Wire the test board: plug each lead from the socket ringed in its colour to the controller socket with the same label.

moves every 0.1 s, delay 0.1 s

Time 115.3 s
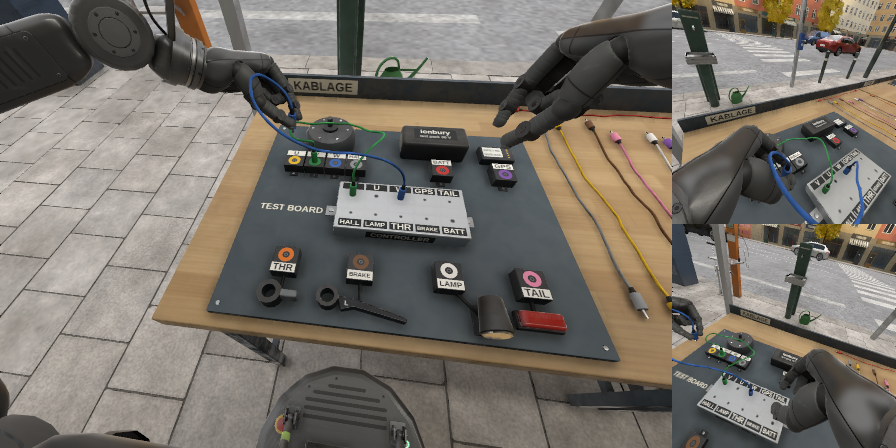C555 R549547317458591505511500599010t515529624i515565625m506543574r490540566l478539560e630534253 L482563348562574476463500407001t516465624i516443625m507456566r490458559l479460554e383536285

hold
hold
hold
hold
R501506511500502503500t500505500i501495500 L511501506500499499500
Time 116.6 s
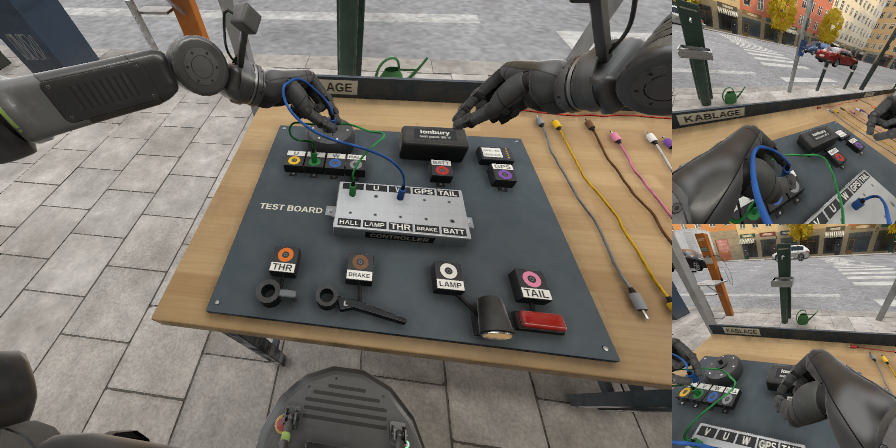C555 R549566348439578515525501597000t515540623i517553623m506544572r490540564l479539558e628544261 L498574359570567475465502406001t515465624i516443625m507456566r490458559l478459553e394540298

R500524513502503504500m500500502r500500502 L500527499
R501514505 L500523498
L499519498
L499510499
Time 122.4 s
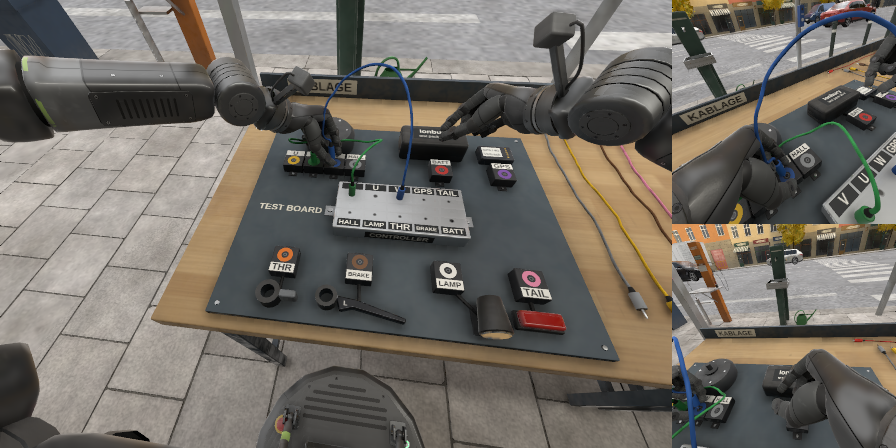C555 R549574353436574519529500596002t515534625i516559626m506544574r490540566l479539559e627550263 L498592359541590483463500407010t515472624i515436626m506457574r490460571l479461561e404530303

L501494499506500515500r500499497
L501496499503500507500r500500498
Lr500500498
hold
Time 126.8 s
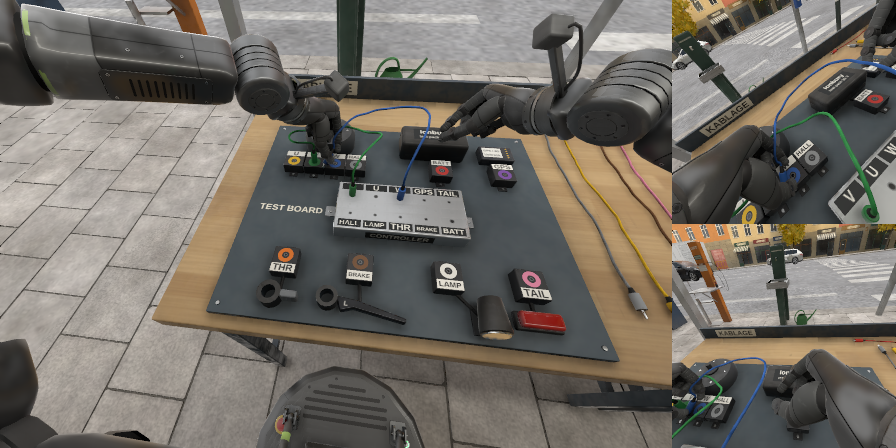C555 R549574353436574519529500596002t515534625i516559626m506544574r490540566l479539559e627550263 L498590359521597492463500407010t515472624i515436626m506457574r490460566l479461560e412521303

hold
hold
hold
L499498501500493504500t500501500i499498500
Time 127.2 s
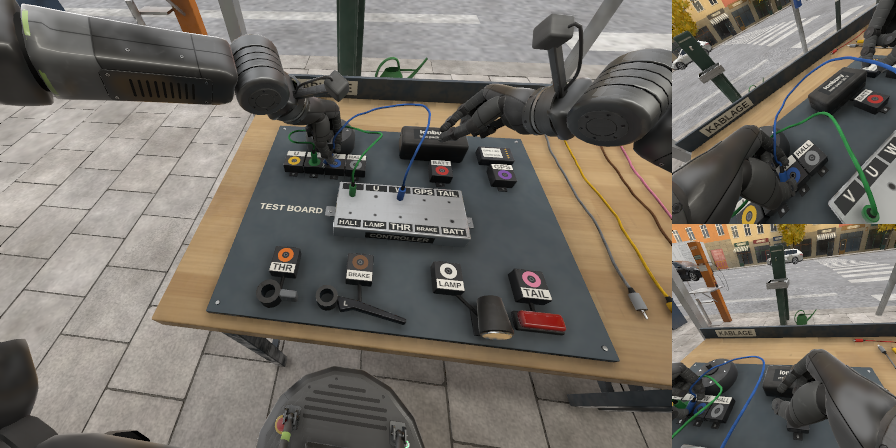C555 R549574353436574519529500596002t515534625i516559626m506544574r490540566l479539559e627550263 L498590359521597492463500407010t515472624i515436626m506457574r490460566l479461560e412521303

L499498503499486507500
L500497504499480510500i500498500
L500497504498476513500e539481504
L500497503497473514500e547483505
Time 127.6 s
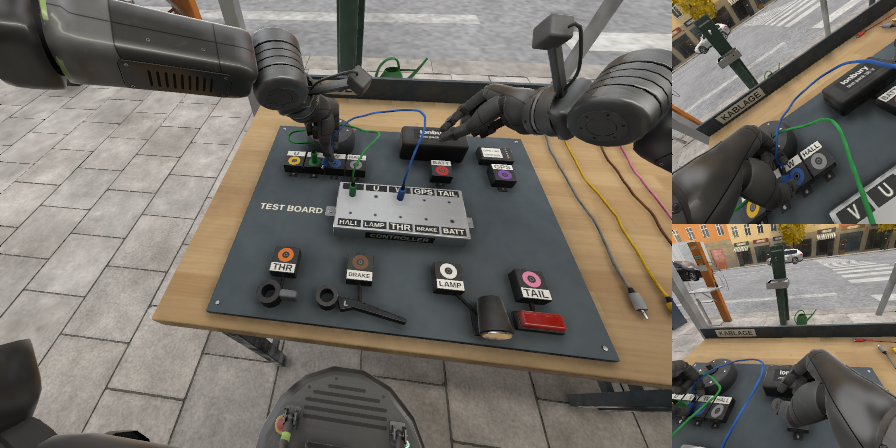C555 R549574353436574519529500596002t515534625i516559626m506544574r490540566l479539559e627550263 L497590361512599493484495401012t515472624i515434626m506457574r490460566l479461560e418517304

L501498503495472514500
L501498502493471514500
L501499501492471513500e541516513
L501499500491472512500e534529516
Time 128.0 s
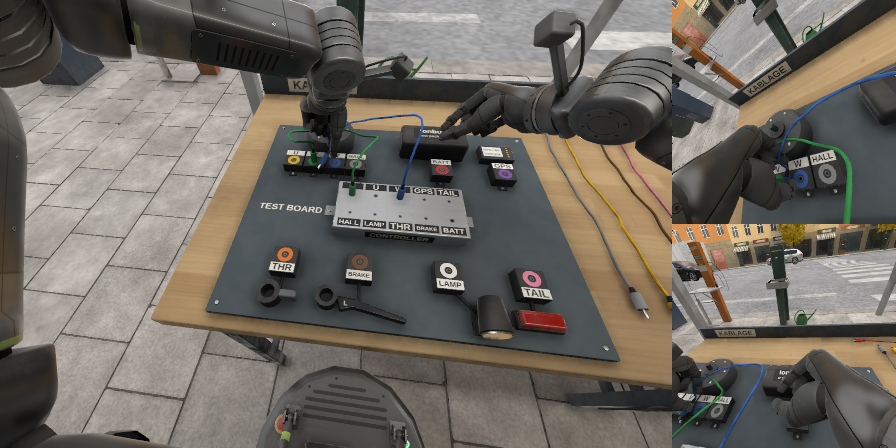C555 R549574353436574519529500596002t515534625i516559626m506544574r490540566l479539559e627550263 L497589362496599487526488404012t515472624i515434626m506457574r490460566l479461560e437512306

L499501500491473510500e531531514
L497502499491476508500
L497503498493481506500
L496502496496489504500
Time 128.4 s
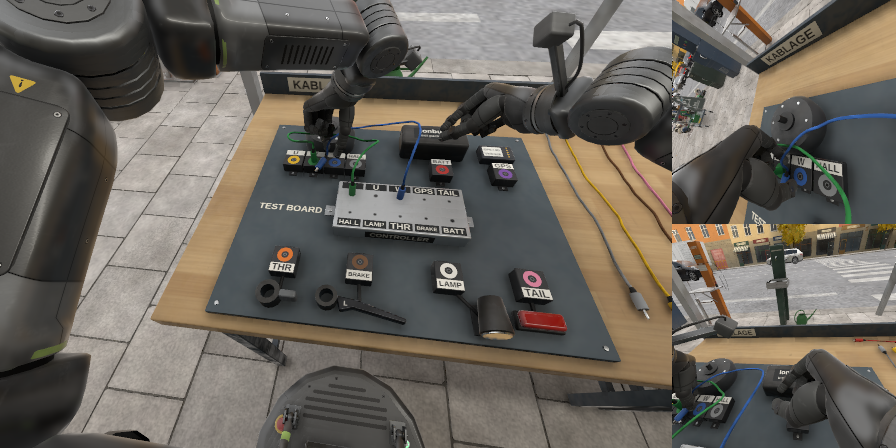C555 R549574353436574519529500596002t515534625i516559626m506544574r490540566l479539559e627550263 L497590361491595472560482422012t515472624i515434626m506457574r490460566l479461560e450522311

L495504495
L494503495
L495502496
hold
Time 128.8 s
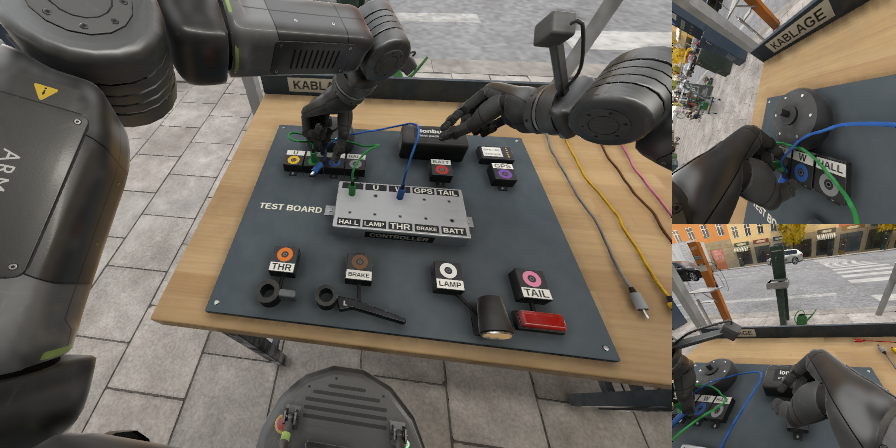C555 R549574353436574519529500596002t515534625i516559626m506544574r490540566l479539559e627550263 L495591360490595469565482426012t515472624i515434626m506457574r490460566l479461560e452524312

L499500499
hold
hold
hold
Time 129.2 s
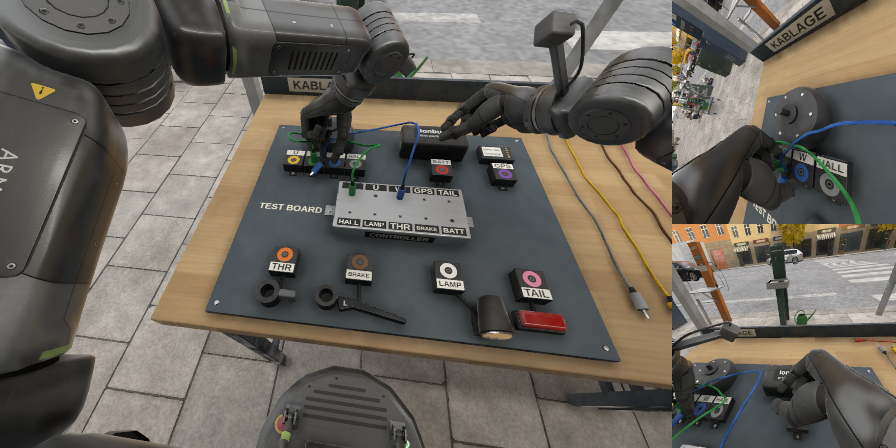C555 R549574353436574519529500596002t515534625i516559626m506544574r490540566l479539559e627550263 L495592360490595469565482426012t515472624i515434626m506457574r490460566l479461560e451524312

hold
hold
hold
hold
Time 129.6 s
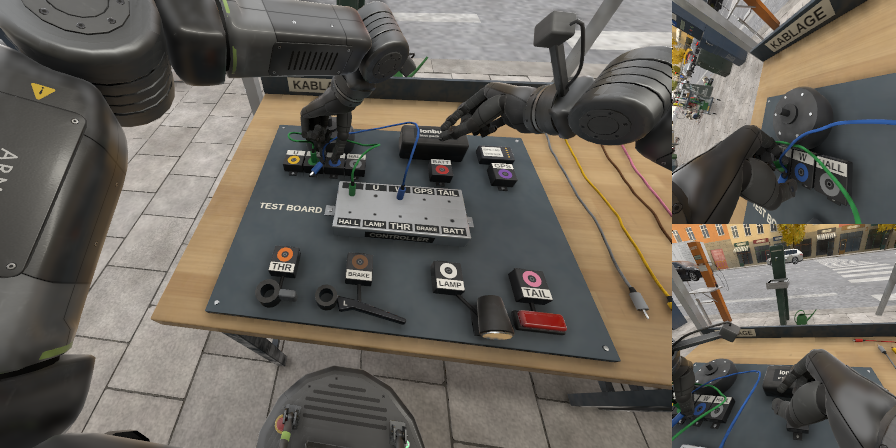C555 R549574353436574519529500596002t515534625i516559626m506544574r490540566l479539559e627550263 L495592360490595469565482426012t515472624i515434626m506457574r490460566l479461560e451524312

L498499499
L498498500t501499500i500502499
L497498501502500501500t501494499i501507498m500500499r500500499l500500499
L496497502503501502500t500496500i500505500m500499500r500500499l500501500
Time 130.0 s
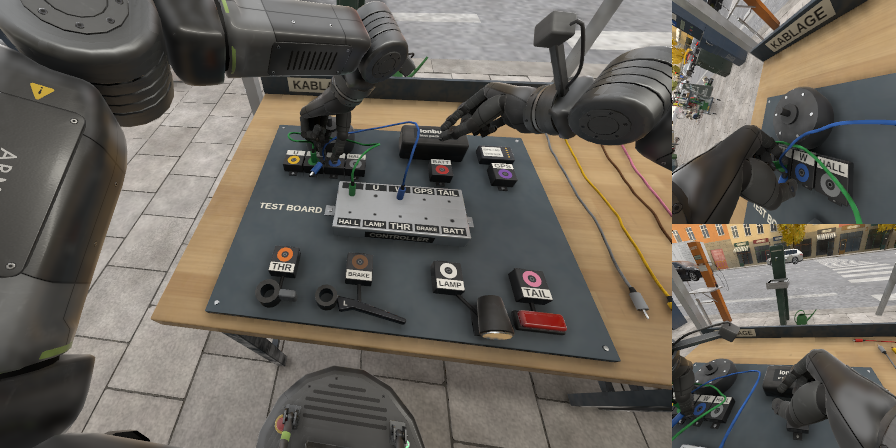C555 R549574353436574519529500596002t515534625i516559626m506544574r490540566l479539559e627550263 L495592360490595469565483426011t515472624i516435625m506457574r490460566l479461560e451524312

L496497502504502503500t500499500i500501500
L496497502504501503500t500496499i500503499m500500499r500500498l501500499
L496498502503501503500t500501500i500499500m499500500r500500501l501500500
L496498501502501502500t500498500i500503500r500499500
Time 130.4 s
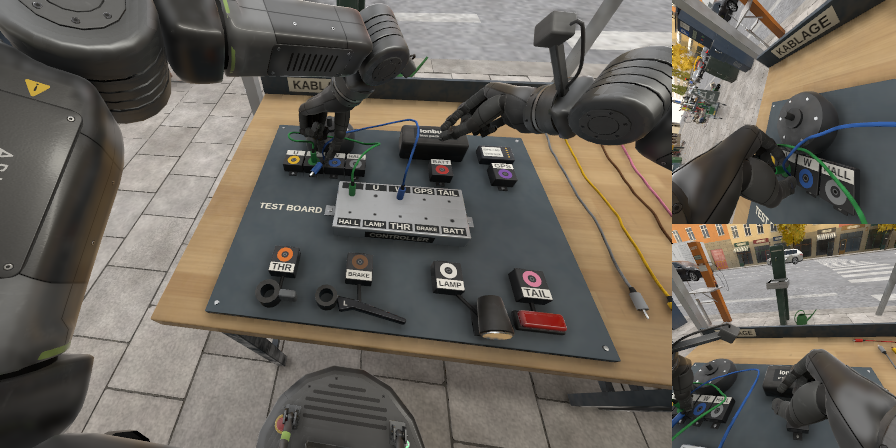C555 R549574353436574519529500596002t515534625i516559626m506544574r490540566l479539559e627550263 L493591361486596474564489424004t515467623i516440624m507456574r490460565l479461559e451523312

Lt500495499i500506499m500500498r500499498l500499498
Lt500501501i500499501m500500501r500500501l500499500
Lt500499500i500499500m500500501r500500501
Lt500496499i500503499m500500499r500500499l500500499
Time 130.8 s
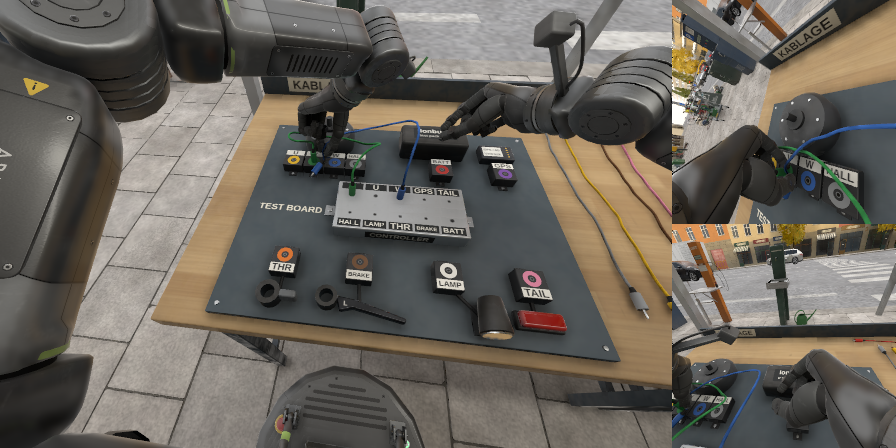C555 R549574353436574519529500596002t515534625i516559626m506544574r490540566l479539559e627550263 L493591362484596476564491424002t515466624i516441625m506456573r490460565l479460558e452523311

Lt500497501i500503501m500500501r500500501l500501501
Li500501501
Lt500499501i500501501m500500501
Lt500495500i501505500
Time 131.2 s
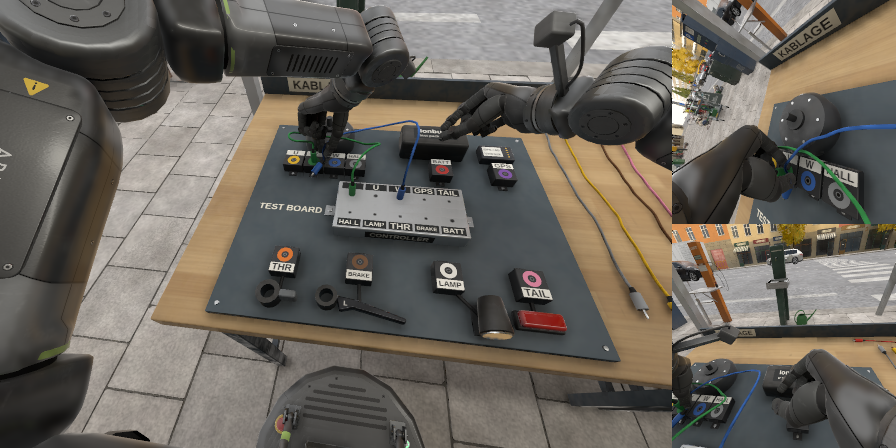C555 R549574353436574519529500596002t515534625i516559626m506544574r490540566l479539559e627550263 L493591362484596476564491424000t515464625i516443625m506456575r490460566l479461560e451523311

Lt500494500
Li501505500
Lt500493500i501506499
Lt500493499i501507498
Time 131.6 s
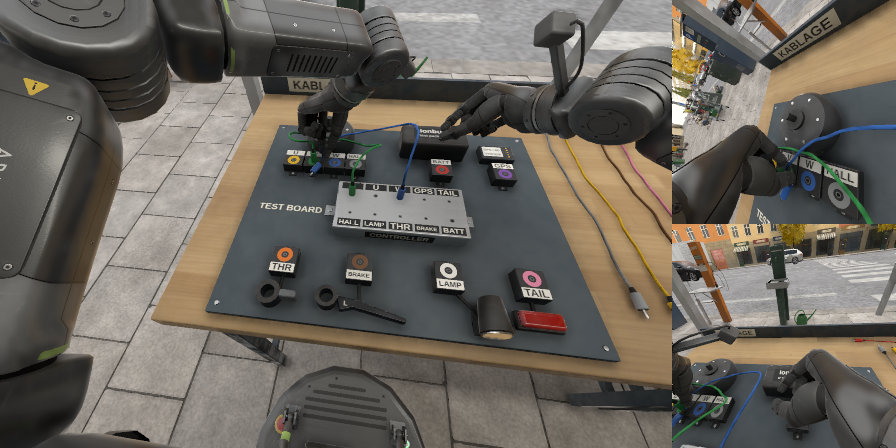C555 R549574353436574519529500596002t515534625i516559626m506544574r490540566l479539559e627550263 L493591362484596476564491424000t515461625i517446626m506456574r490460566l479461560e451523311

Lt500492499i500505499
Lt500492497i501508498r500500499l500500499
Lt501486495i502514495m500500497r500500497l501500498
Lt501484494i503518493l501500497
